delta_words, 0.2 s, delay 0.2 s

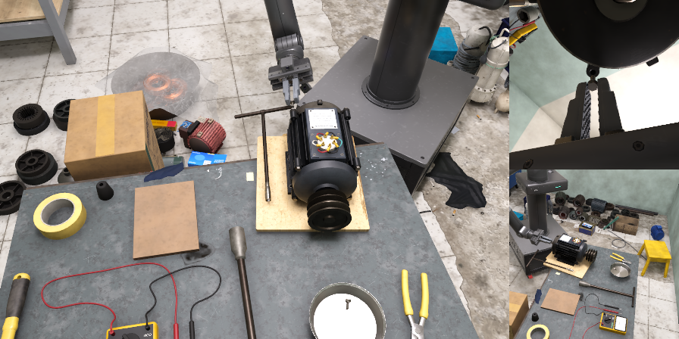R 83 708 794, -2 0 -100, 95 -31 -2, 11. Camera 871, -1 78 62, 100 1 0

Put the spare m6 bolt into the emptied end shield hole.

R left 1 down 1 near 10 close 5
